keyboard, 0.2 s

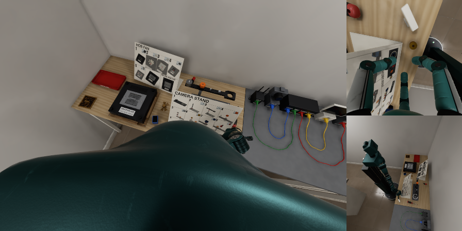R 323 736 158, -2 100 4, -61 2 -79, 41, tips 0 -29 152, 25 14 152, -25 14 153. Base. Camera 1691, 0 91 41, 100 0 0

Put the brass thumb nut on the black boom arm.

> d8 f36 s17 k1 e4
